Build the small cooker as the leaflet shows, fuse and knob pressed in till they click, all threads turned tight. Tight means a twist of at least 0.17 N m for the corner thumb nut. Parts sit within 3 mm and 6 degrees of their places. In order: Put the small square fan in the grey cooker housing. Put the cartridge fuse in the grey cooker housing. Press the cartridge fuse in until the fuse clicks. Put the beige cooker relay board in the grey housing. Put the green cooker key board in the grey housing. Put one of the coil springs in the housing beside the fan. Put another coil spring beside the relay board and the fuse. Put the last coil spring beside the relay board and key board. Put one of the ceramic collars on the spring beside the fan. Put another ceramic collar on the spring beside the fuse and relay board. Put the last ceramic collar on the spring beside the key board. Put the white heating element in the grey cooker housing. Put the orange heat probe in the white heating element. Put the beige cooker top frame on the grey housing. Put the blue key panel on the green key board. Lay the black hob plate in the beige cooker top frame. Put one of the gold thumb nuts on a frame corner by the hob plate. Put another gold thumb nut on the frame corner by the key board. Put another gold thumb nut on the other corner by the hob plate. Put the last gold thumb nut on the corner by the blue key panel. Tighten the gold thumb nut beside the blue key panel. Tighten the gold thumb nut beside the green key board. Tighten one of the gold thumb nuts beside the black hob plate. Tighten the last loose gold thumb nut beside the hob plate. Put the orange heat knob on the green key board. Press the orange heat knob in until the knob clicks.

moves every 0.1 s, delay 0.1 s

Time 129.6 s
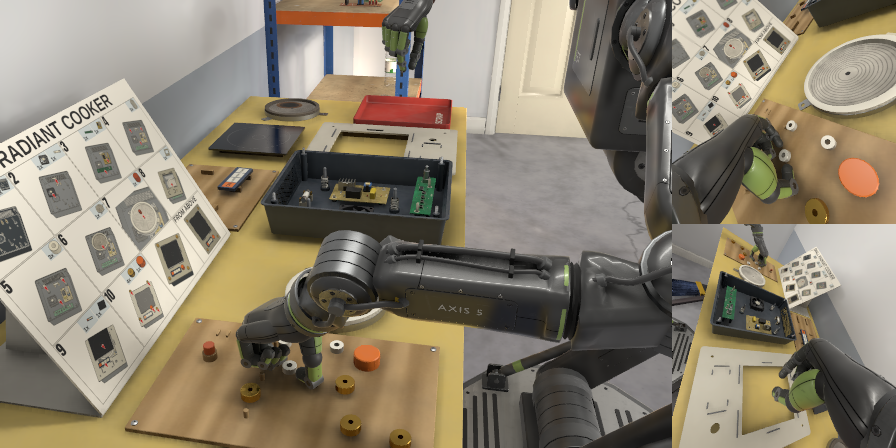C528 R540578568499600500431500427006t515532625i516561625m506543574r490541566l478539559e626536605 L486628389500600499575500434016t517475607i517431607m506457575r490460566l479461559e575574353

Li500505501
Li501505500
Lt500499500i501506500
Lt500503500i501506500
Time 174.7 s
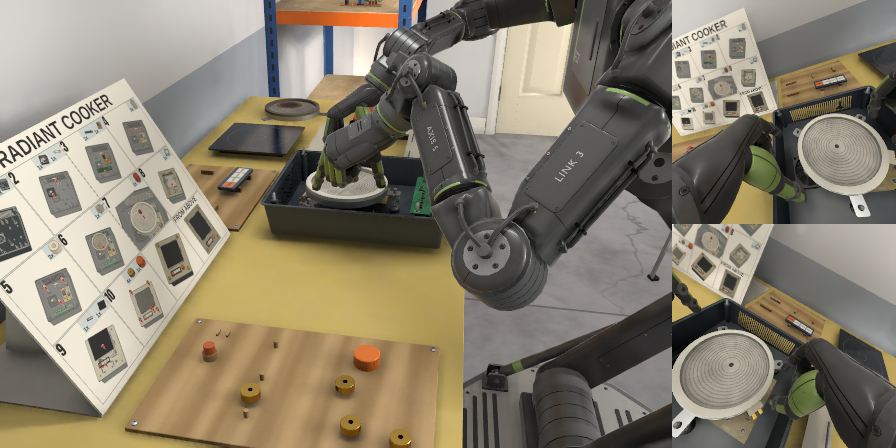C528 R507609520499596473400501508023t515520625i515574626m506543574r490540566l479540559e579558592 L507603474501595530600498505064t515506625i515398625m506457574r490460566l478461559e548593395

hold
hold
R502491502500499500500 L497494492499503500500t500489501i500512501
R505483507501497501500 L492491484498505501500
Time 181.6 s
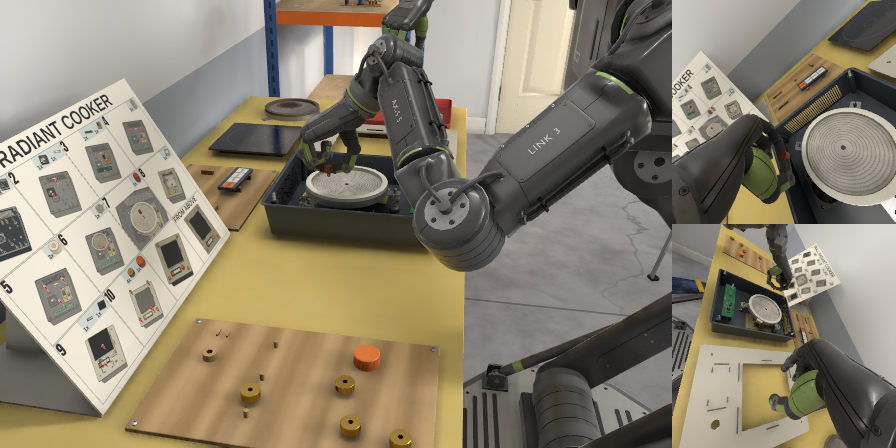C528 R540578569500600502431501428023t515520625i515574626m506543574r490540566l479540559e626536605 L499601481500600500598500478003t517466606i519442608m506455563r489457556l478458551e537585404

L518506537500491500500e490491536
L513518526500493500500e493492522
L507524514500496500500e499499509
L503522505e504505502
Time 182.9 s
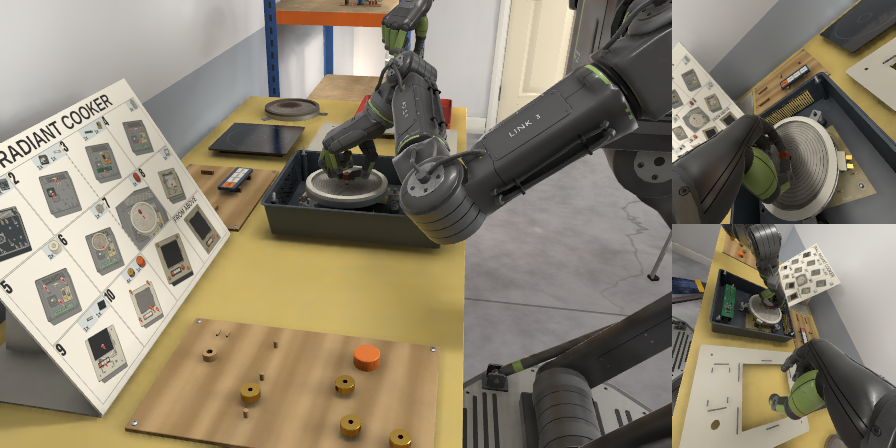C528 R540578569500600502431501428023t515520625i515574626m506543574r490540566l479540559e626536605 L506613497500600500600500490003t517466606i519442608m506455563r489457556l478458551e535585420

L500506499
L501503499
hold
hold
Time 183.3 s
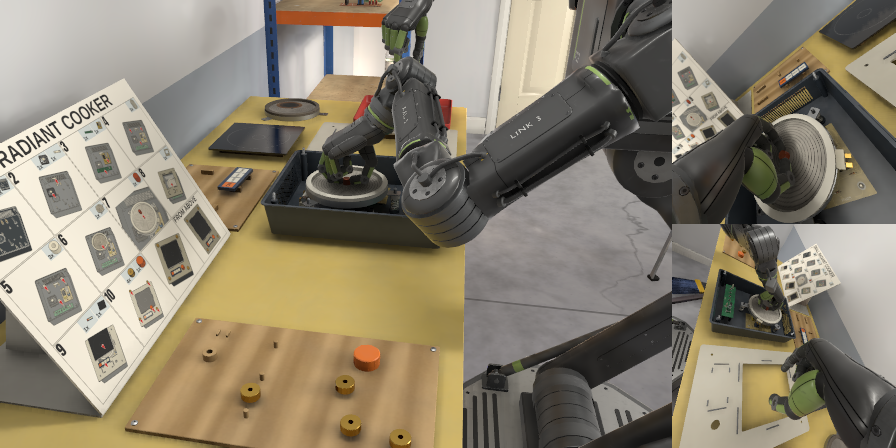C528 R540578569500600502431501428023t515520625i515574626m506543574r490540566l479540559e626536605 L506615496500600500600500490003t517466606i519442608m506455563r489457556l478458551e536586419

hold
hold
hold
L501500498
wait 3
Lt500498500i500503499
Lt500500501i500501500
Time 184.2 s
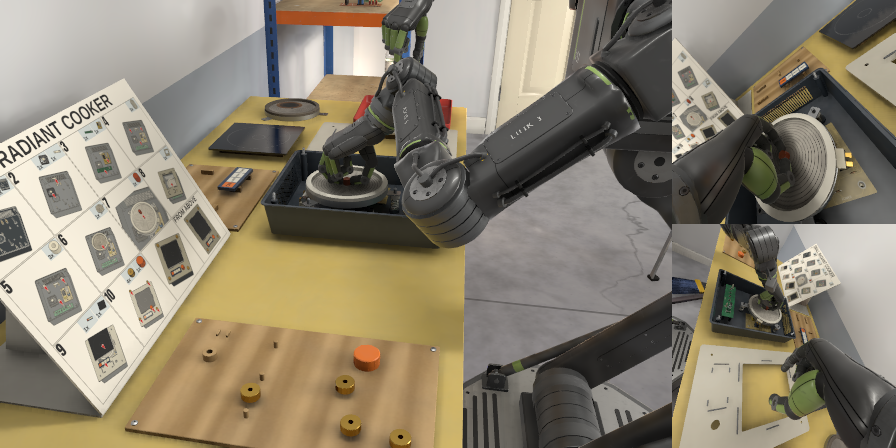C528 R540578569500600502431501428023t515520625i515574626m506543574r490540566l479540559e626536605 L506615496500600500600500490003t517466606i519442608m506455563r489457556l478458551e536586419

Lt500502500i500498500
Lt500504500i500495500
Lt500505501
Lt500504500
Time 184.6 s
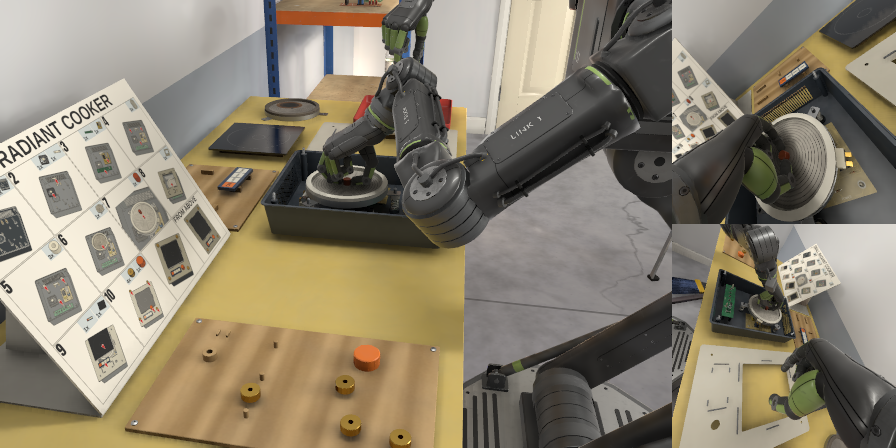C528 R540578569500600502431501428023t515520625i515574626m506543574r490540566l479540559e626536605 L506615496500600500600500490007t517469606i519439607m506455563r489457556l478458551e536586419

Li500497501
hold
Li499498500
hold
L500494499
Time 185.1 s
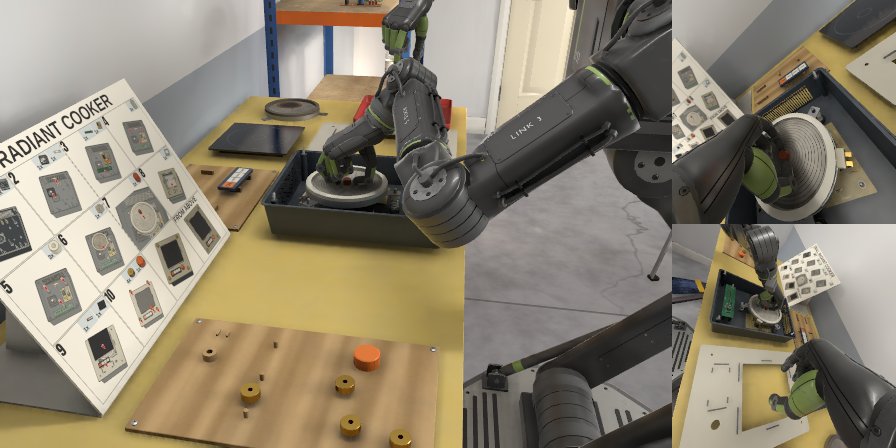C528 R540578569500600502431501428023t515520625i515574626m506543574r490540566l479540559e626536605 L506615496500600500600500490011t517472606i518437607m506455563r489457556l478458551e536586419

L500484499i500499501
L500477500500500500500t500499500m500501503r500502502l500501502
L501476500m500501506r500501504l500501503e491487505
L501482499r500502507l501502506e490487502
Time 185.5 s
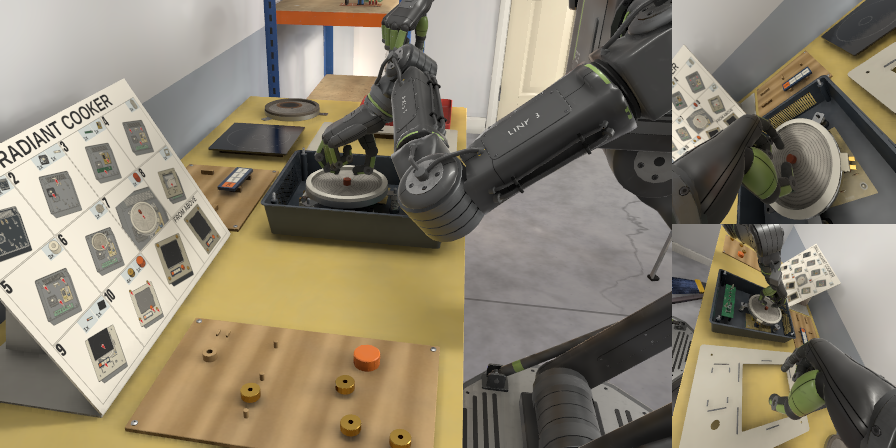C528 R540578569500600502431501428023t515520625i515574626m506543574r490540566l479540559e626536605 L506609496500600499600500490011t517472606i518435608m506456564r490458557l478459552e534584420

Lm500500506l501501503
Lm500500506r500500504
L501498499r500500502l500500502
Lr500500502
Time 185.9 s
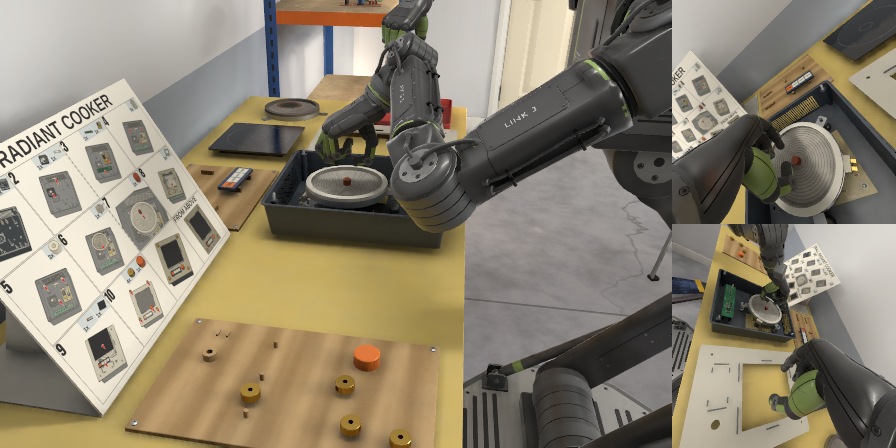C528 R540578569500600502431501428023t515520625i515574626m506543574r490540566l479540559e626536605 L506606496500600499600500490010t518471606i518435608m506456572r490459563l478460556e532581420

Lt500500501i499499502m500500502
Lt501507509i499491510m499500512
Lt501521517i501475517m498489533r500500501
Lt500532516i505465514m498462547r500501501l501501501
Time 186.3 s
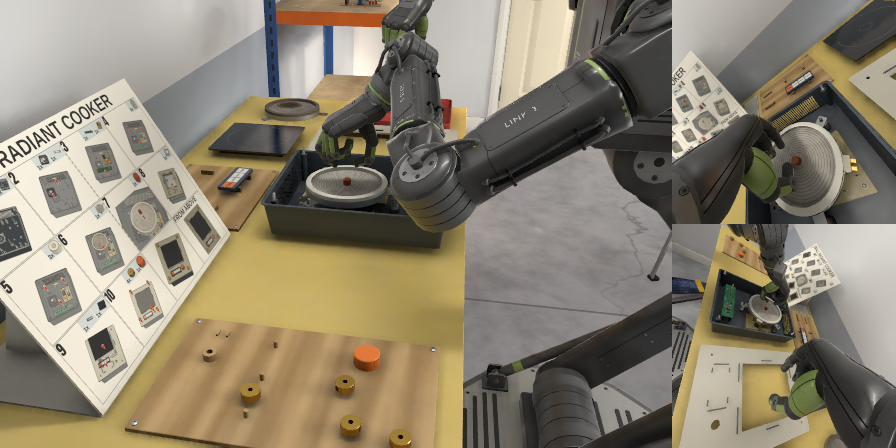C528 R540578569500600502431501428023t515520625i515574626m506543574r490540566l479540559e626536605 L506606496500600499600500490016t518475612i517430615m506457581r490459565l478460558e532581421

Lt497533508i504472506m501440538l501500501
Li505487500m502453520l501500501
Lt498511498i503495498m502470502l500500501
Lm501489499
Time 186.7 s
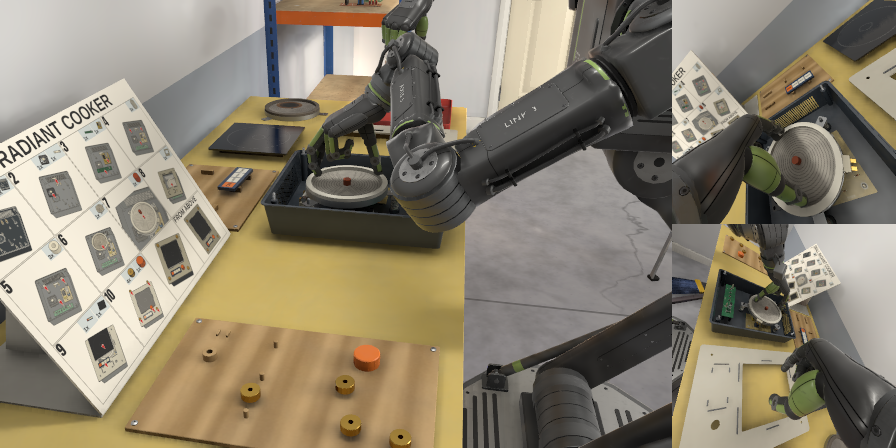C528 R540578569500600502431501428023t515520625i515574626m506543574r490540566l479540559e626536605 L506606496500600499600500490096t516510624i522397625m506401627r490460566l479460559e532581421

Lm500495499
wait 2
Rt500499500i500501500
Rt500492501i501508501m500501511
Rt500481501i503518501m499510531
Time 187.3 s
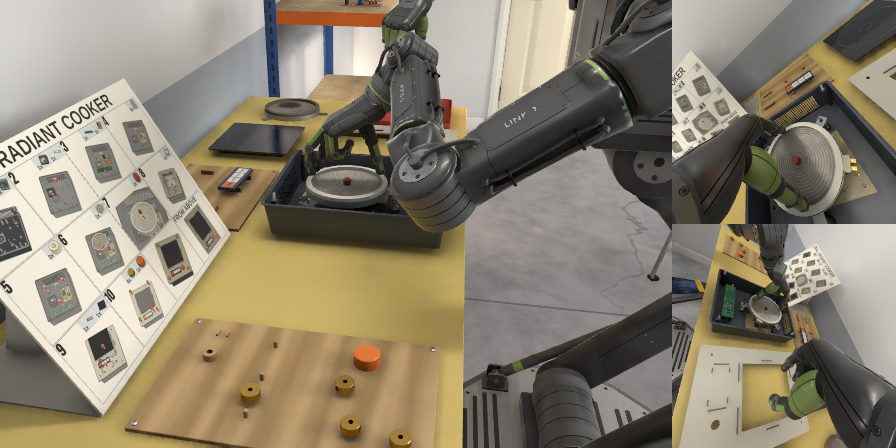C528 R540578569500600502431501428024t515520625i515575626m506543575r490540566l479540559e626536605 L506606496500600499600500490096t515513623i523399626m506394625r490460566l478461559e532581421

Rt500474500i505523500m499538547
Rt500479498i506521498m501559538
Rt500484497i505512498m502553519
Rt500492498i504508498m501525503
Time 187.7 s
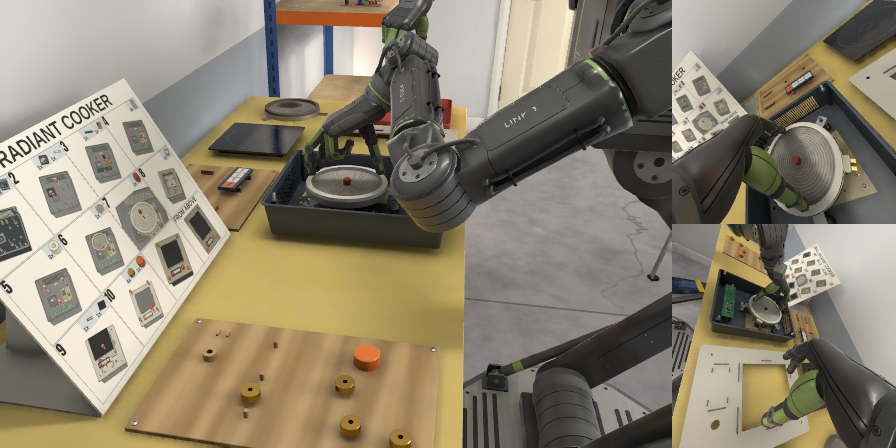C528 R540578569500600502431501428085t515494625i521600626m505588625r490540566l479540559e626536605 L506606496500600499600500490096t515513623i523399626m506394625r490460566l478461559e532581421

Ri502504499m500510500
Rm500504500
hold
hold
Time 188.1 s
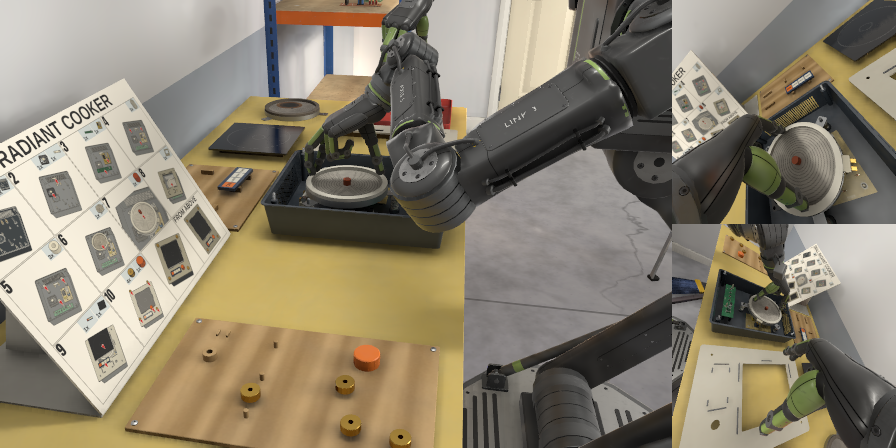C528 R540578569500600502431501428096t515488623i524606624m506606626r490540566l479540559e626536605 L506606496500600499600500490096t515513623i523399626m506394625r490460566l478461559e532581421

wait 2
R499495500500501500500t500504501i500496501m500495500 L502493502500503500500t500491502i500501500m500505500e494491500
R496493501500503501500t500511501i500488501m500488500 L504488506500507500500t500483502i500509500m500512500e490483500
R493498503500505501500t500513501i500487501 L506490510500511500500m500512500e492486500
R490505505500507500500t500513500i500488500m500488500 L508495513500515500500t500489500m500512500e496493501
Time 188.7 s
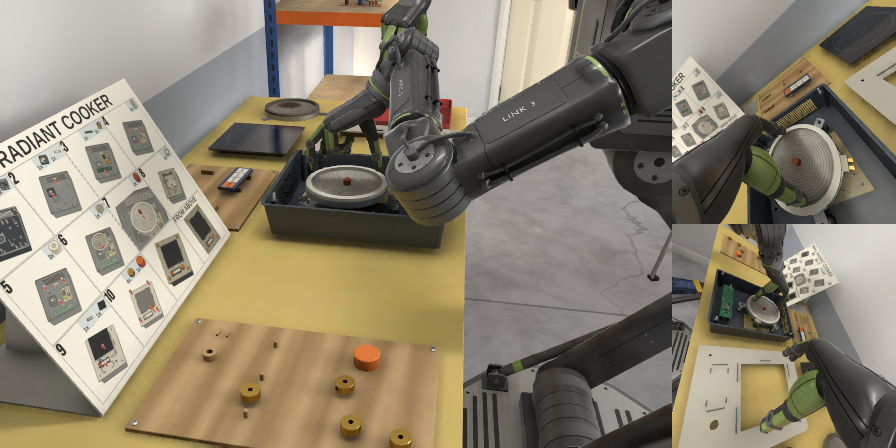C528 R539576570499600501429501429093t515492624i524600626m506601625r490540566l479540559e626536605 L507603498500600499599500486089t515505625i523403627m506399625r490460566l478461559e530577420

R487511507500510500500t500511500i500490500m500489500 L510497515500518500500t499493499i501506499m500511500e498497501
R485513508500511500500t500506501i500497500m500496500 L510497516501518500500t499497500i501502500m500505500e498497502
R484514508500511500500t500504500i500497500m500497500 L510497516501518500500t500497500i500503500m500505500
R484514508500512500500t500507500m500498500 L510498516500518500500t500499500i500503500
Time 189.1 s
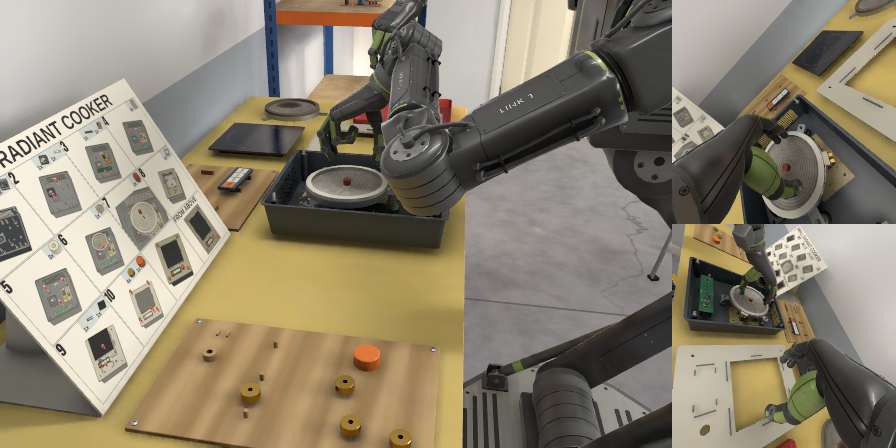C528 R533581573500600501421500439065t515507625i524587626m506588625r490540566l479540559e623537605 L510602504500600499592500462065t515492624i524411626m506413625r490460566l478461559e528575421

R484515508501512501500t500515499i499494500m500493499r500501498l500500498 L510497517500519500500
R484515508501512501500t500501500i500499500m500498500r500500501l500500501 L510497517501519499500i500503500
R484514508500512500500t500495500r500500501 L510497516501518499500t500496500i500501500m500503500l501500500
R484514508500511500500t500492500i500501500l500500501 L510498516501518500500t500500499i500501500m500500499
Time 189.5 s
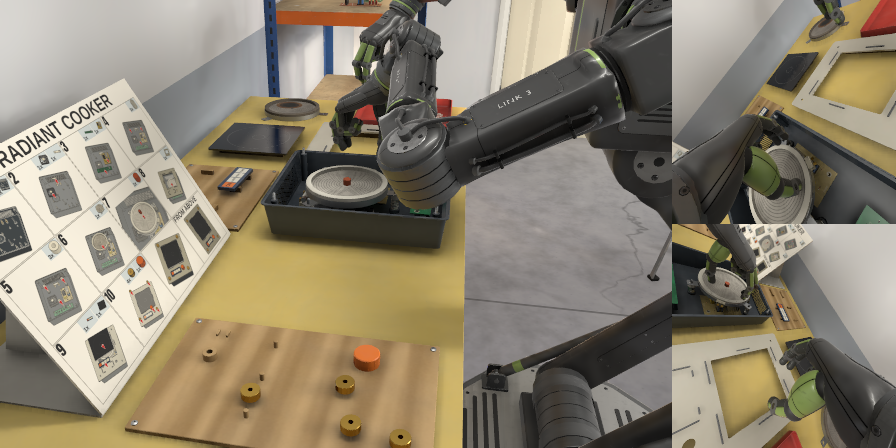C528 R526588577500600502411500454051t515517624i523583626m506583625r490540565l478540558e619538606 L515601512500600499578499438062t515491624i524414626m506415625r490460566l478461559e528573423

R484515509500511501500 L510498516500518500500t500501500m500499500
R483515509500512501500e489501500 L510497516500518500500t500502500
R484514508501512500500 L510497516501518500500
R483513508501512500500 L510498516501518500500
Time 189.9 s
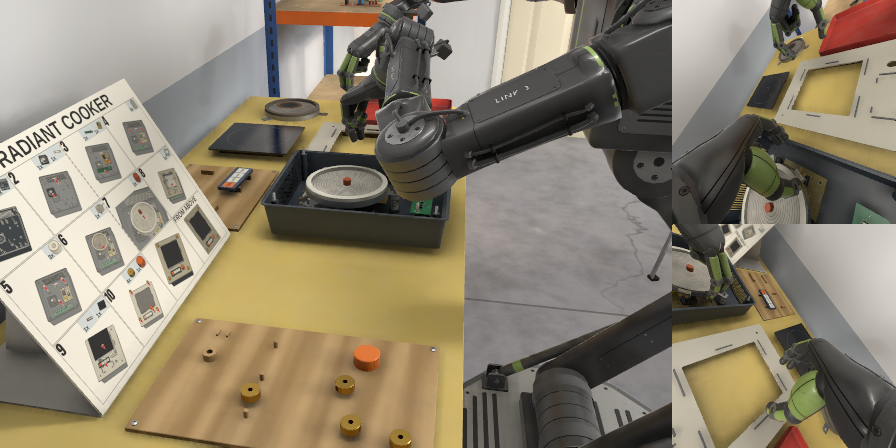C528 R519595581500600501405500470061t515509624i523585626m506585625r490540566l478540559e614540605 L519601519500600499559499419062t515491624i524415626m506415625r490460566l479461559e527572426

R484515508500511501500 L510498516501518500500
R484515508500511501500 L510497516501518500500
R485514509500512500500 L509498516500518500500e498492512
R484514508500512500500 L510500516500518500500e499492514
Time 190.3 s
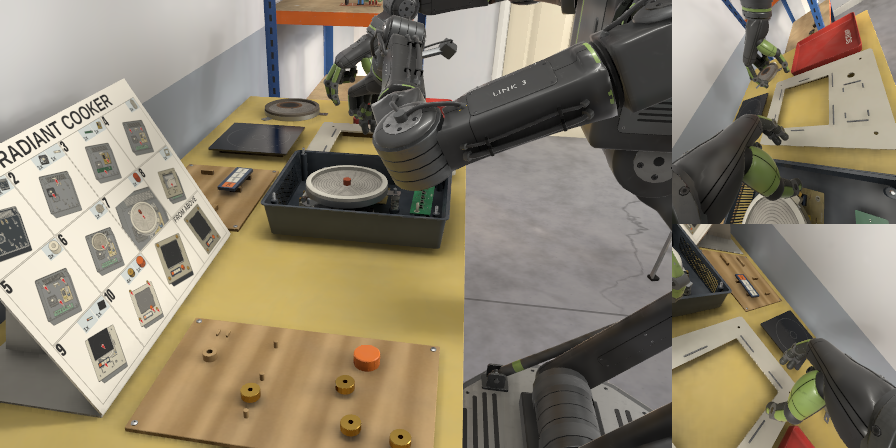C528 R511601585500600501401500487061t515509624i523585626m506585625r490540566l478540559e608542605 L523600527500600500534500406062t515491624i524415626m506415625r490460566l479461559e527570430

R483514508501512501500 L510501516501518500500
R484514508501512501500 L510504516501518500500
R485514508500511500500 L509508516500518500500
R486513507500510500500 L510512516500518500500e502495518
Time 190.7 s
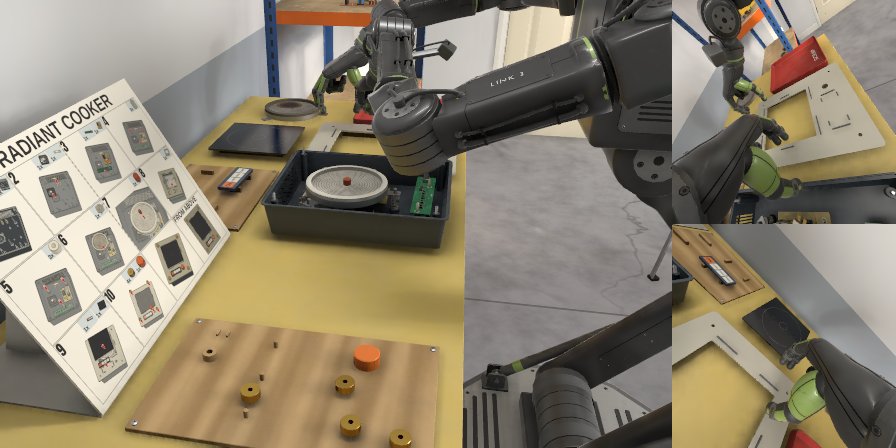C528 R504608590499600501400499505061t515509624i523585626m506585625r490540566l478540559e601545603 L527601534500600500508500400062t515491624i524415626m506415625r490460566l479461559e527568436

R488512506501508500500 L509520514500516500500e501493515
R491511504501507500500 L506527511501513500500e500492512
R495510502 L504528506501508500500e501495508
R498509501500502501500 L502523501e500496504
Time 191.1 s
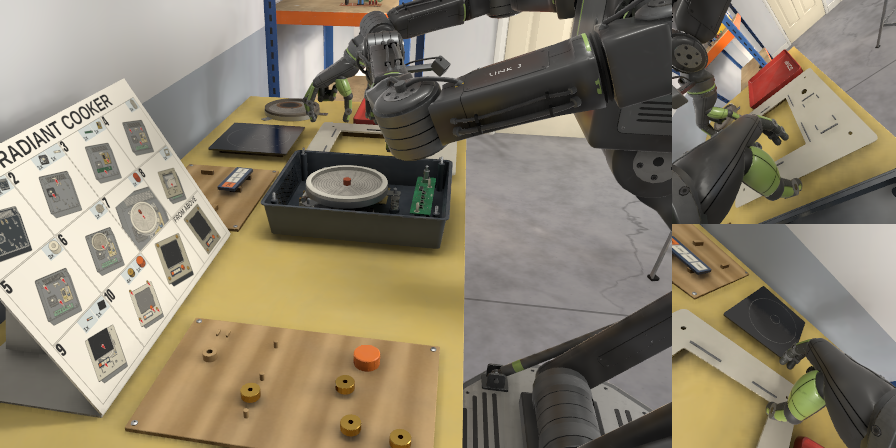C528 R498614593500600501402500518061t515509624i523585626m506585625r490540566l478540559e595548601 L530610541501600500484500401062t515491624i524415626m506415625r490460566l479461559e527565442

R500504500 L501512499
hold
L501499499
hold
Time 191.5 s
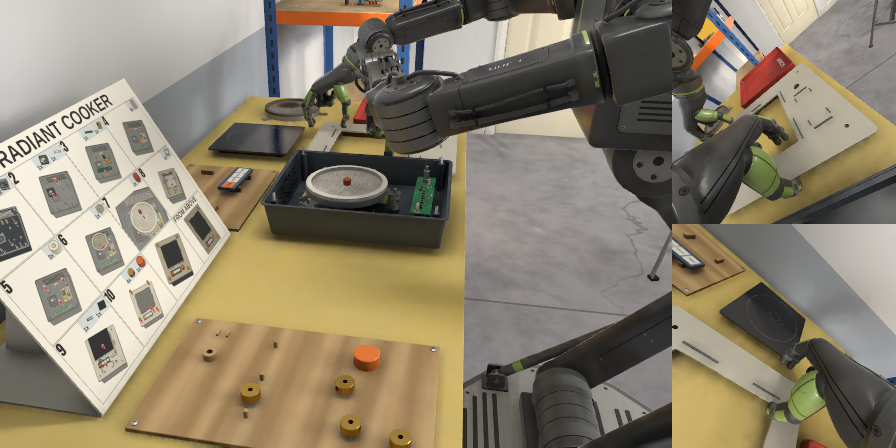C528 R498617593499600501402499520061t515509624i523585626m506585625r490540566l478540559e595549601 L531617542501600501481501402062t515491624i524415626m506415625r490460566l479461559e527564443

R501500499 L501500499
R502504500501500499500 L502505499500501501500
R502509501 L503510499
R502510501 L502511500501501500500
R501509499 L501509499
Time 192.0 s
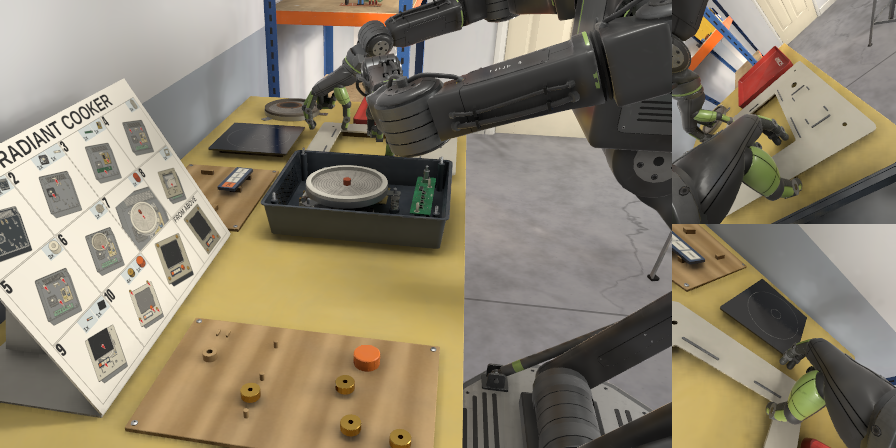C528 R498619594500600502402500520061t515509624i523585626m506585625r490540566l478540559e594550600 L531619542500600500480500402062t515491624i524415626m506415625r490460566l479461559e528565443

R501505498 L501505499
R501501499
hold
hold
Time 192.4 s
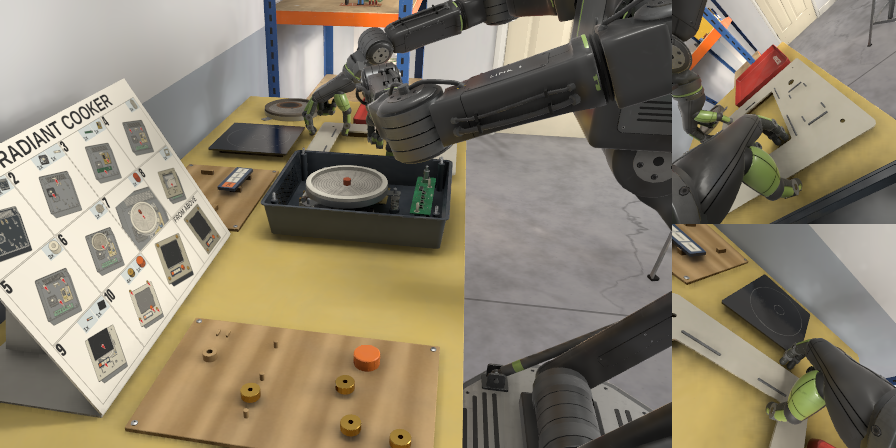C528 R498622594500600502402500520061t515509624i523585626m506585625r490540566l478540559e594551600 L531622542500600501480501402062t515491624i524415626m506415625r490460566l479461559e529567443

hold
hold
L500498499
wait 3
Rt500506500i500496500m500495500 Lt500495500i500504500m500505500
R501498499
Ri500496500m500495500 Lt500495500i500504500m500505500
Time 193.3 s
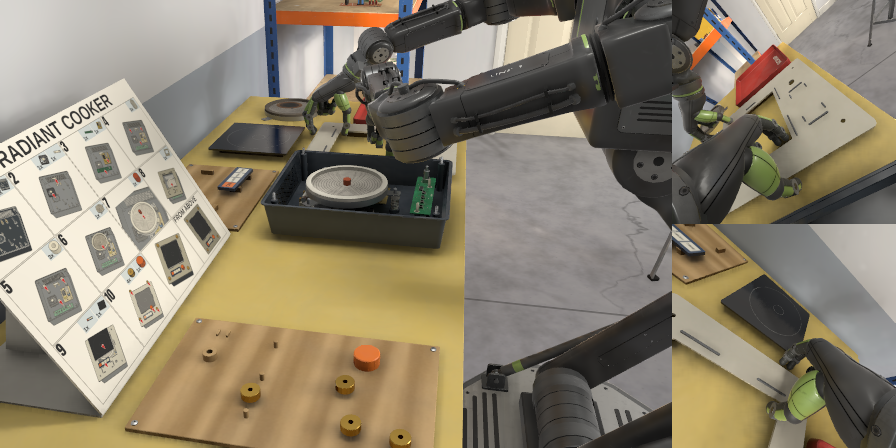C528 R498622594500600502402500520056t515511624i523583626m506583626r490540566l478540559e594551600 L531622542500600501480501402057t515489624i524417626m506417625r490460566l479461559e529567443

Rt500504500i500495500m500495500 Lt500496500i500504500m500505500
Rt500504500i500495500m500495500 Lt500496500i500505500m500505500
Rt500499500i500495500m500495500 Lt500496500i500505500m500505500
Rt500505499i500498499m500498499 Lt500501500i500506500m500500499
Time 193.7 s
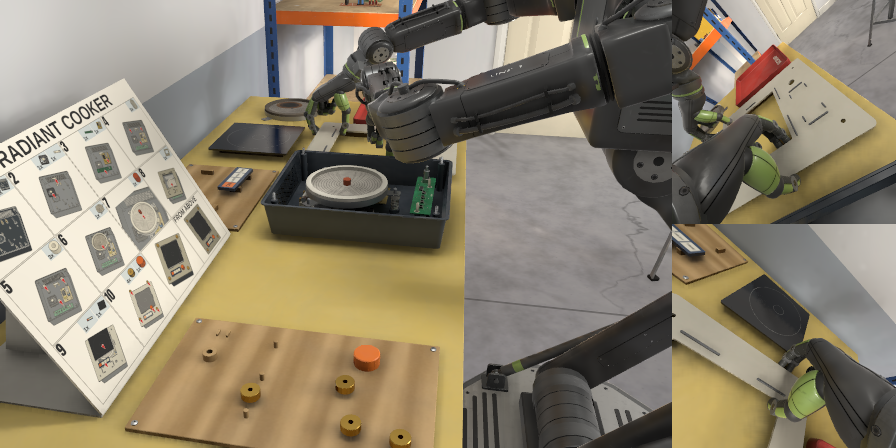C528 R498622594500600502402500520048t515515625i523578626m506578626r490540566l478540559e594551600 L531622542500600501480501402049t515486624i524422626m506422626r490460566l479461559e529567443

Rt501517498i500494499m500493498r500500498l501500498 Lt500494499i500503499m500503499
Rt502528494i499489498m500489497r500500497 Lt501482498i499507499m500508498r500499498l500500498
Rt502530493i499487498m500487496l501500497 Lt502471494i499511498m500513497r500500497
R500494499t502530493i499485498m499485496r500500497 L501494499t503470493i499514497m500514496l501500497
R500487499r500500497l500500498 L501487499t502470493i499516497m499516496r500500497
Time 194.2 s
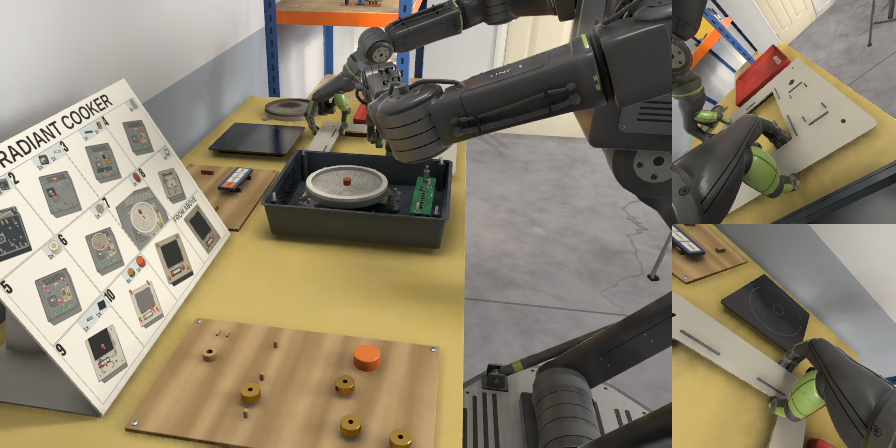C528 R498622594500600502402500520045t515517624i523577625m506577625r490540564l479540557e594551600 L531622542500600501480501402046t515484624i524423626m506423625r490459564l479461558e529567443

R501478499l500500498 L501479499r500500497l501499498
R501472498t502530492i499485497r500500497l500501498 L501473499l500500498
R501469498 L501470498r500500497l500500498e493481501
R501470498r500500497l500501498 L501470498e491474500
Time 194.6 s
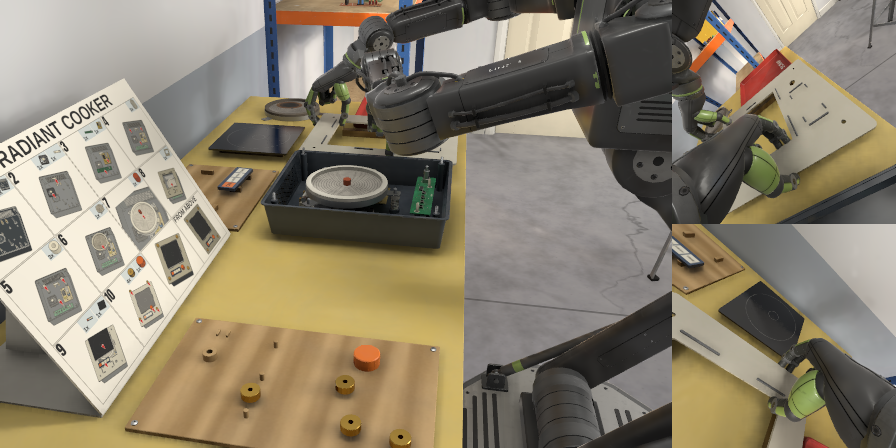C528 R498615594500600502402500520045t515516624i524577626m506577625r491540561l479540555e595548601 L531615542500600501480501402045t515484625i524424626m506424625r490460561l479460555e527564443

R500474497 L500473496t503470492i498515497r500499497l500499498e492477499
R499479493 L500479493e494484496
R499485489r499501499l500501498 L499485489e496493492
R498490484 L498491484r500499498l500499498e496498487
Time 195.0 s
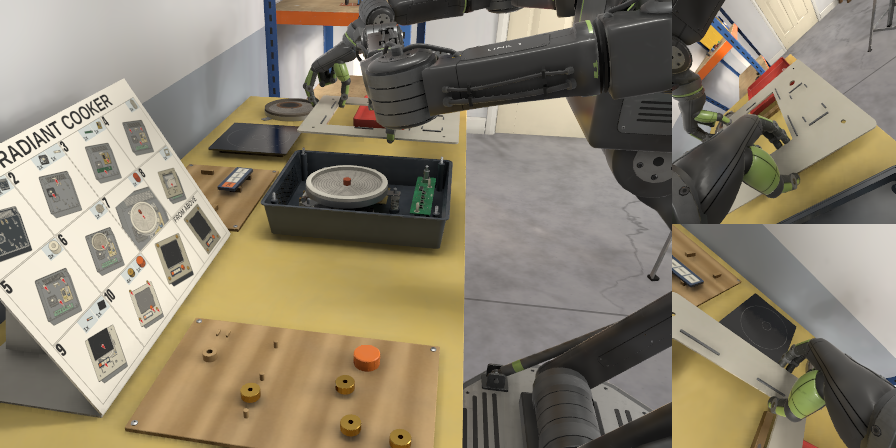C528 R498604593500600502402500520045t515517624i524577625m506577625r491540558l479541553e596545602 L531604541500600501480501402045t515484624i524424626m506424625r490459558l478459553e524554441

R497494478 L497495478
R496497472r500501499 L495497472
R495497466e483499494 L494498466r500498499
R494498461500500499500 L494499461
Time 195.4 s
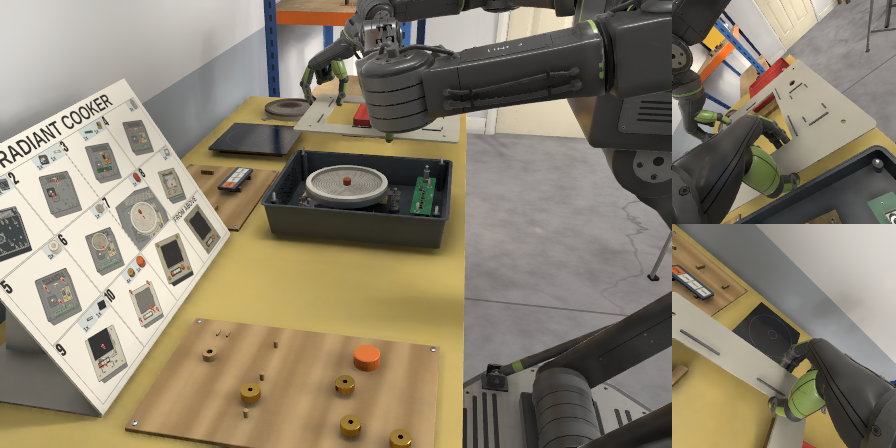C528 R496601584500600502402499520045t515517624i524577625m506577625r490541557l478542551e593545601 L529601532500600501480501402045t515484624i524424626m506424625r490459556l478458551e521554432

R493498456i498485497r500502499 L493499456
R493499453 L492499453
R492499452 L492499453
R492499452 L492499452
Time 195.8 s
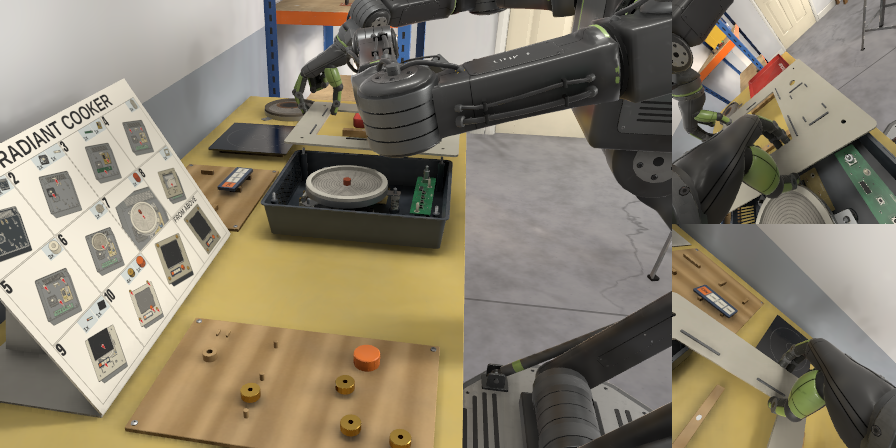C528 R493601566500600502402500520045t515517624i523577625m506577625r490543556l478542551e584546597 L525601514500600502480502402045t515484624i524424626m506424625r490457556l478458551e520555415

R492498452 L492499452
R493498452e470501479 L492499453
R493498453 L492499454
R493498455 L492499455
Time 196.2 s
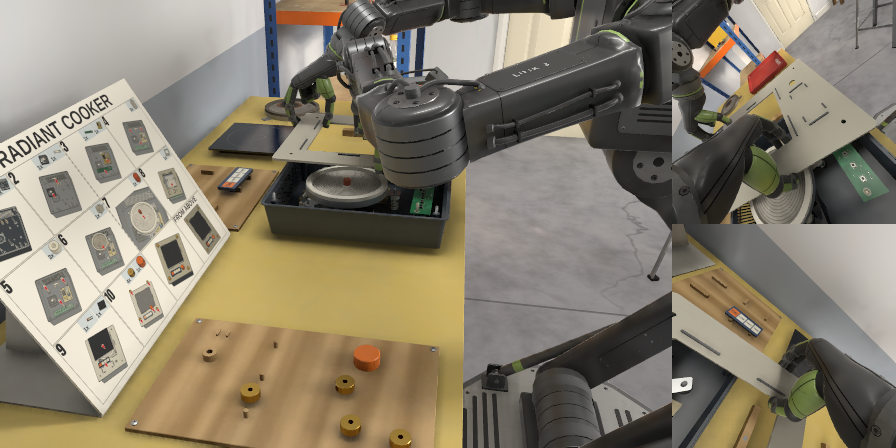C528 R489601546500600502402500520045t515517624i523577625m506577625r490543556l478542551e572548589 L521602494500600502480501402045t515484624i524424626m506424625r490457556l478458551e524555395

R493498458 L493499459
R494498463 L494499464
R496499470 L495500471
R497501478 L496501478
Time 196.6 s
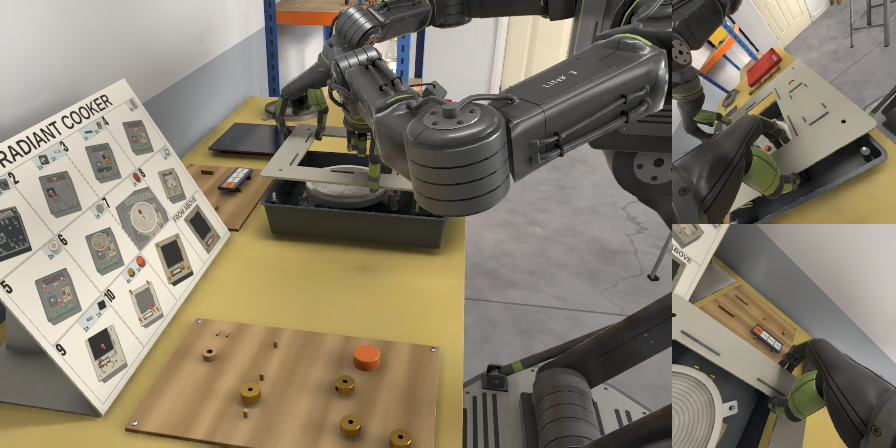C528 R485601528500600502402500520045t515517624i523577625m506577625r490543556l478542551e561550579 L518602476500600501479501402045t515484624i524424626m506424625r490457556l478458551e531555380

R498503484 L498503484
R500505491 L499505491
R501505496 L500505497
hold
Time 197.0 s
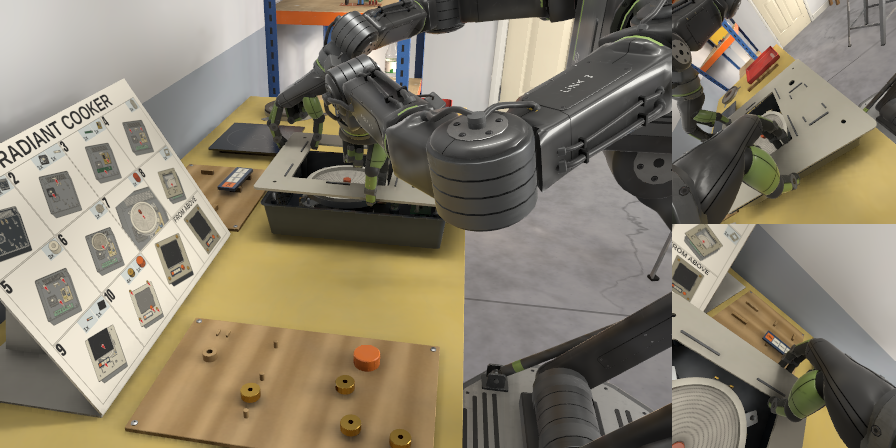C528 R484603520500600502402500520045t515517624i523577625m506577625r490543556l478542551e557551574 L517603468500600501479501402045t515484624i524424626m506424625r490457556l478458551e534555374

hold
hold
R500503501500500499500e498498498 L500502501500499499500
R498507501500499498500 L499505502500499498500
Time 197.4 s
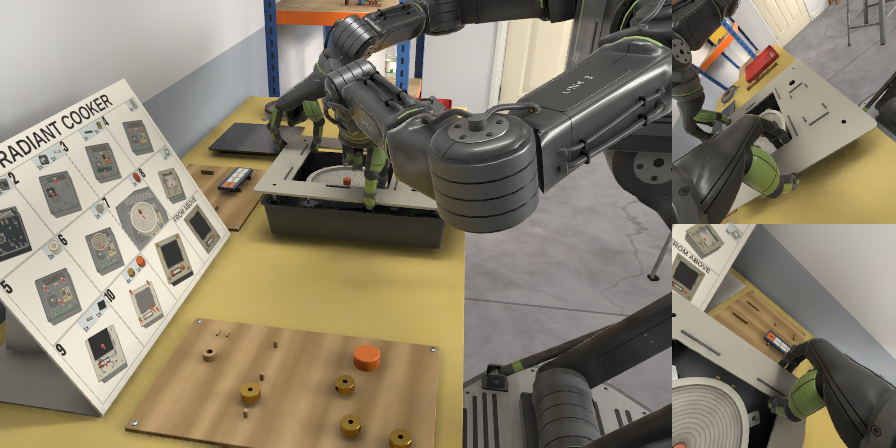C528 R484604520500600502402500520045t515517624i523577625m506577625r490543556l478542551e557552574 L516604468500600501479501402045t515484624i524424626m506424625r490457556l478458551e534555374

R498508501 L499507502
R500508501500500499500 L500507501
R502508500 L501508500
R502508500 L501508500
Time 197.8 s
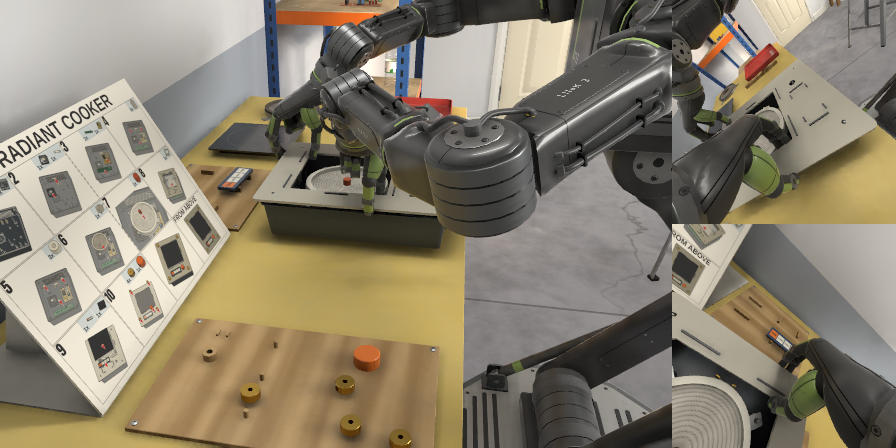C528 R483608521502600502402502519045t515517624i523577625m506577625r490543556l478542551e557553573 L516608469502600501480502402045t515484624i524424626m506424625r490457556l478458551e534557375

R501505500 L501505500
hold
hold
Rt502523495i499489498m501489497 L501501501t501477495i499511498m500512496
Rt500508499i500496499m500496499 Lt500492499i500504499m500504499
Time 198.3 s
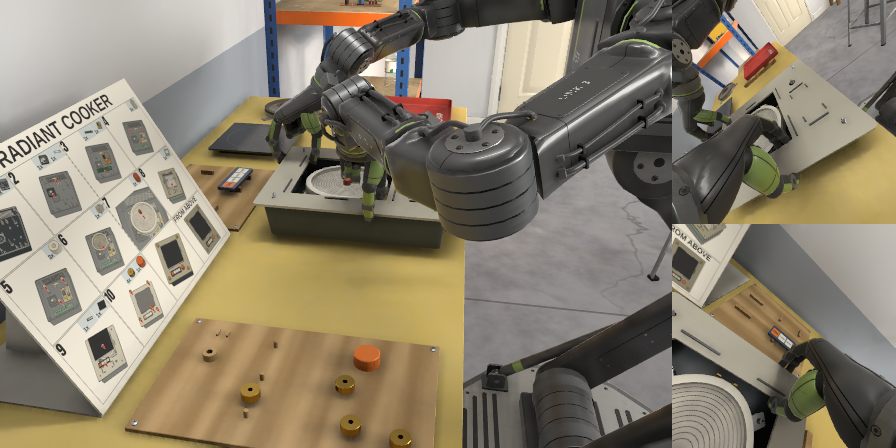C528 R483610520502600502402501520045t515517624i523577625m506577625r490543556l478542551e557554573 L516610469502600501480502402045t515484624i524424626m506424625r490457556l478458551e535558375

Rt500499500i500501500m500501500 L501500500t500501500i500499500m500499500
Rt500497500i500503500m499503500 Lt500503500i500496500m500496500
Rt500495500i500505500m500505500 Lt500504500i500495500m500495500
Rt500493500i500507500m500507500r500498504l500498504 Lt500506500i500492500m500492500r500502504l500501504
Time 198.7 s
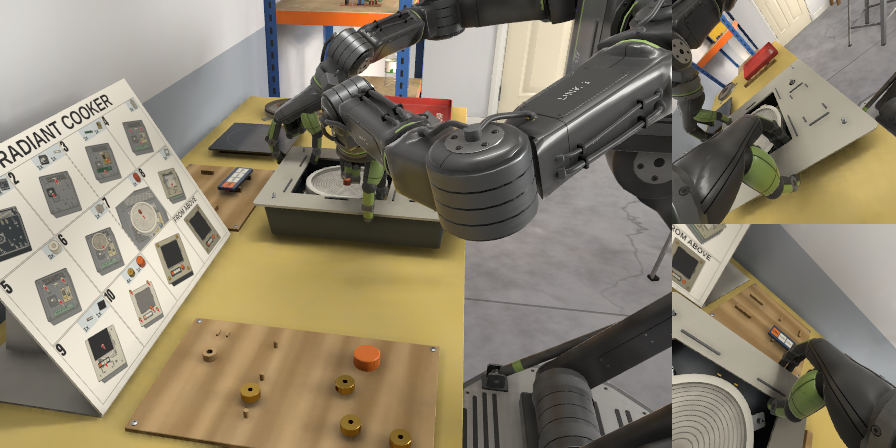C528 R483610521502600502402502520049t515514624i523579625m506579625r490543556l478542551e557554573 L516610469502600501480502402050t515487624i524422625m506422625r490457556l478458551e535558375

Rt500495500i500504500m500504500r500499504l500499503 Lt500504500i500496500m500496500l500501503
Rt500498500i500501500r500498507l501498506 Lt500501500r500502507l501502506
Rt500501500m501499500 Lr500500504l500500503
Rr500500504l500500503 Lr500500502l500500503
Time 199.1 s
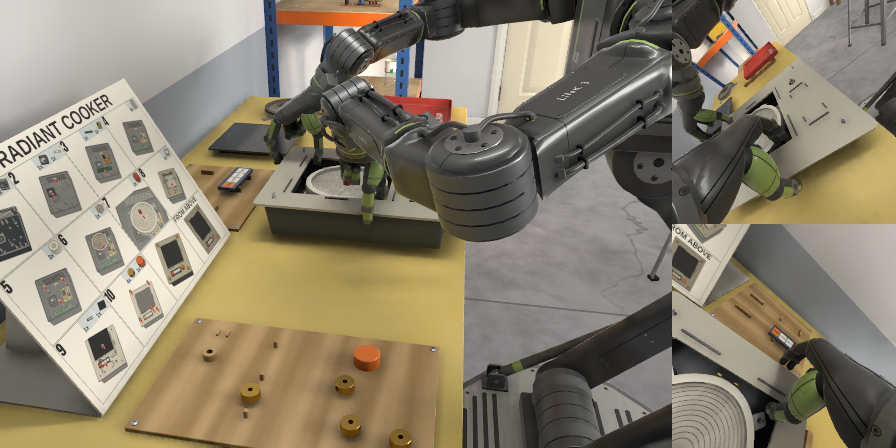C528 R483610520502600502402502520060t515509624i523584625m506584625r490541560l478540555e557554573 L516610469502600501480502402060t515491624i524416625m506416625r490459560l478460554e535558375

Rr500500502l500500502 Lr500500502l500500502
Ri501500500r500500502l500500502
R501498500 L501497500
R501491500 L501491500r500500502l501500501
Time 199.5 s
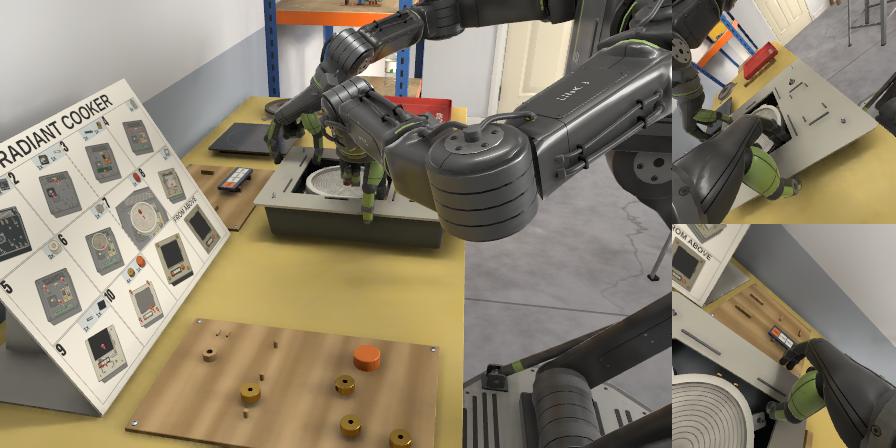C528 R483610520502600502402502520059t515510624i524584625m507583625r490541565l478539559e557554573 L516610469502600501480502402059t515490624i524416625m506416625r490459564l478460558e535558375

R501485500r500499501 L501486500
R501488501 L501489501
L501495501r500501501l500501501
hold
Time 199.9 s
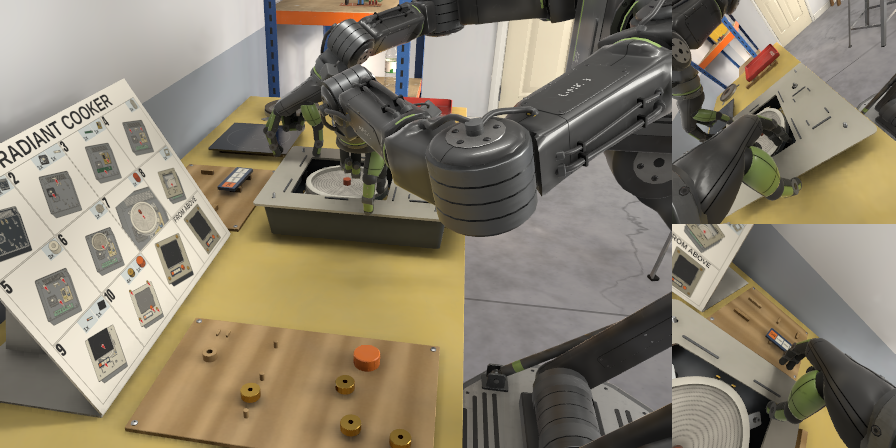C528 R483606521502600502402502520059t515510624i524584625m507583625r490540566l479539559e557552573 L516606469502600501480502402059t515490624i524416625m506416625r490459565l479460559e534556375

hold
hold
hold
L501499501
R501500501
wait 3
Ri499501500m500499500
Rt500495501i498507501m499488496
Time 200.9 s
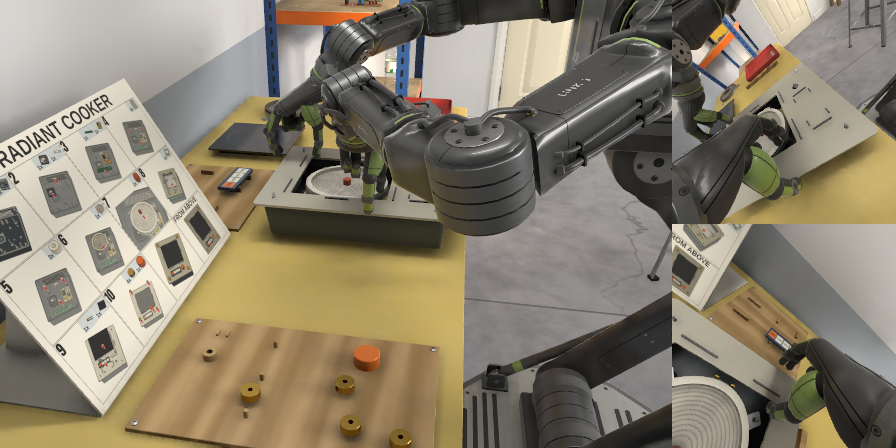C528 R483606521502600502402502520059t515510624i524584625m507583625r490540566l479539559e557552573 L516606469502600501480502402059t515490624i524416625m506416625r490460566l479461560e534556375

Rt500487501i495515501m498470480
Rt500481499i493519499m499464462
Rt500483497i493514497m501474459
hold
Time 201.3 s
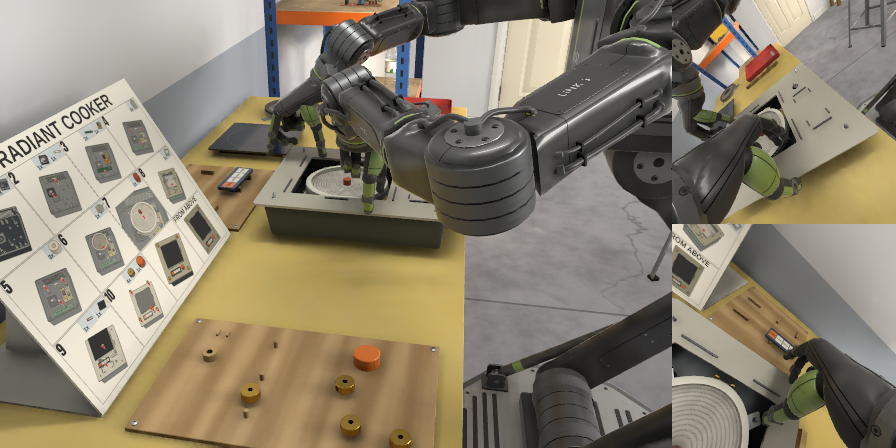C528 R483606521502600502402502520066t515494625i518602625m505549597r490540566l479539559e557552573 L516606469502600501480502402059t515490624i524416625m506416625r490460566l479461560e534556375

hold
Rm500499494
Rm500500495
hold
